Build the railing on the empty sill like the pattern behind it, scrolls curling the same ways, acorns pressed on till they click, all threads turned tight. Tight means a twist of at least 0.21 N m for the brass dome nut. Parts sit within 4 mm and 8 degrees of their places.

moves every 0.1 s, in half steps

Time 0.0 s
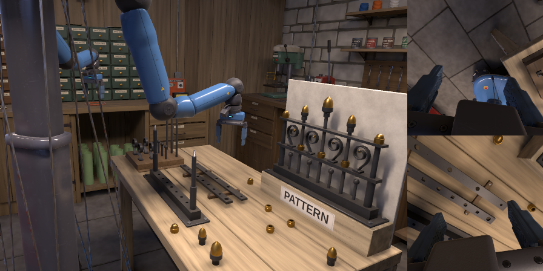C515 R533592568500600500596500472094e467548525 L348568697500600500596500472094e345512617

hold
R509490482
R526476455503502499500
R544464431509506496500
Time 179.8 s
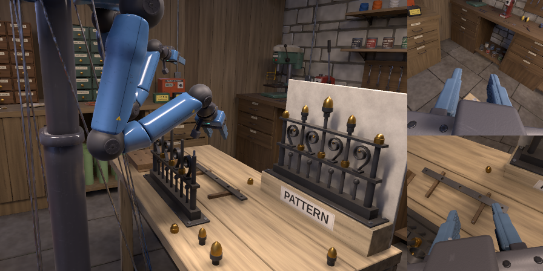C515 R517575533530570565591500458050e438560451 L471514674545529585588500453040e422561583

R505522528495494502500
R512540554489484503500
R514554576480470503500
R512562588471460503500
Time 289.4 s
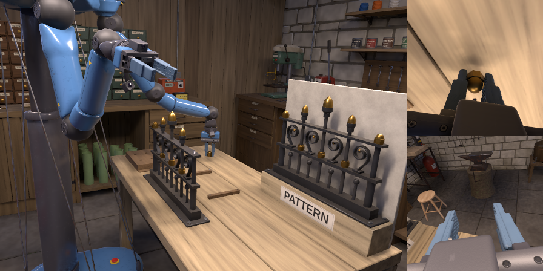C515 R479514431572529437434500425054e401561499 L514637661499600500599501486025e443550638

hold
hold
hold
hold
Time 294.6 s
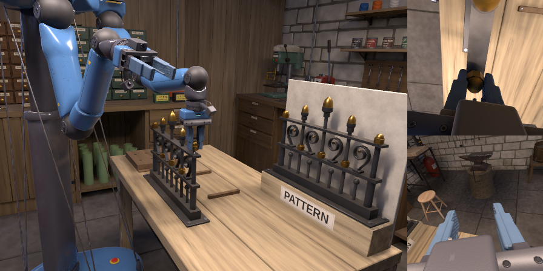C515 R479514432572529437434500425054e401561500 L496579503500600500592500539025e444523564

L499506502
L500508500
L500510500
L500510500
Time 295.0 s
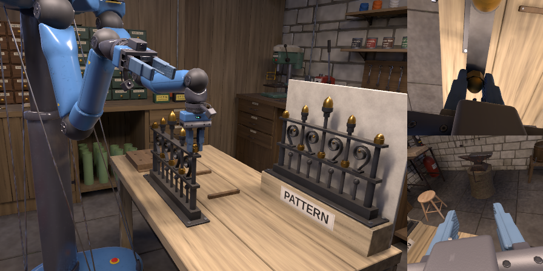C515 R479514432572529437434500425054e401561500 L496581503500600500592500539025e444523564

L499510502
L500506500
hold
hold
hold
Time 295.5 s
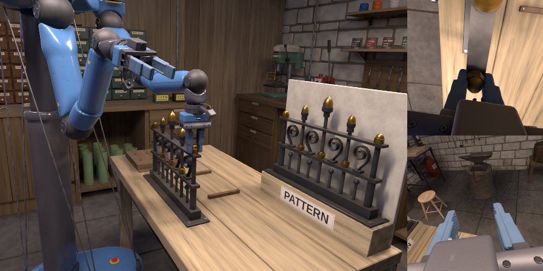C515 R479514432572529437434500425054e401561500 L496582503500600500592500539025e444523564

L502504501
L502502501500508500500
L502502501500546500500
L500502500500586500500
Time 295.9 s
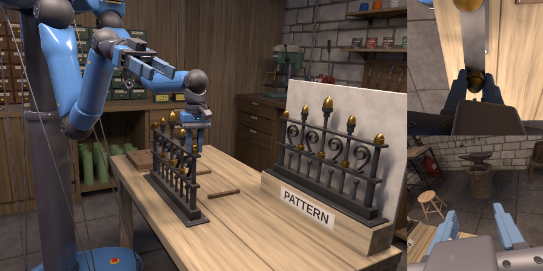C515 R479514432572529437434500425054e401561500 L496582503500600500599500516025e444523564

L500502500500604500500
L502502501500608500500
L502502501500610500500
L502502501498610499500
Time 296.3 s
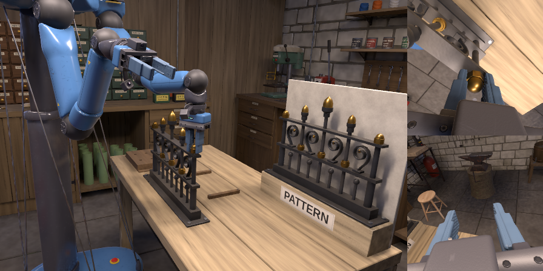C515 R479514432572529437434500425054e401561500 L496582503500600500579500439025e444523564

L502502501498610499500
L502502501500608500500
L502502501500608500500
L502502501498608499500
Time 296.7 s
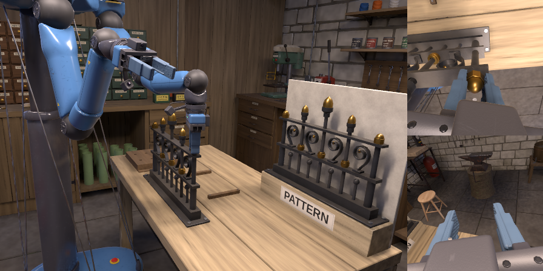C515 R479514432572529437434500425054e401561500 L496582503500600500509500400025e444523564

L502502501498608499500
L502502501498610499500
L502502501498610499500
L502502501498608499500
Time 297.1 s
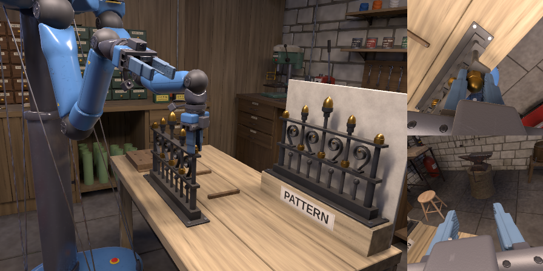C515 R479514432572529437434500425054e401561500 L496582503500600500441500420025e444523564

L502502501498608499500
L500502500498610499500
L500502500498608499500
L500502500498608499500
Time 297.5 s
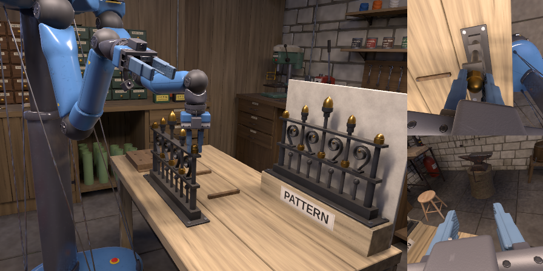C515 R479514432572529437434500425054e401561500 L496582503500600500401500489025e444524564

L500502500498608499500
L500502500500610500500
L500502500500610500500
L500502500498608499500
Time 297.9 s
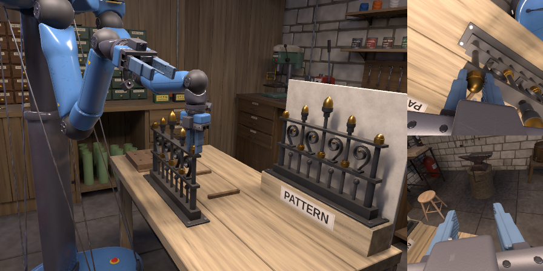C515 R479514432572529437434500425054e401561500 L496582503500600500431500573025e444523564

L500502500500608500500
L500502500500610500500
L500502500498610499500
L500502500500608500500
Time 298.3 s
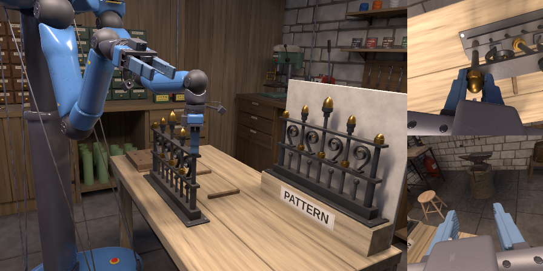C515 R479514432572529437434500425054e401561500 L496582503500600500497500600025e444523564

L500502500500608500500
L500502500498602499500
L500502500500562500500
L500502500500522500500
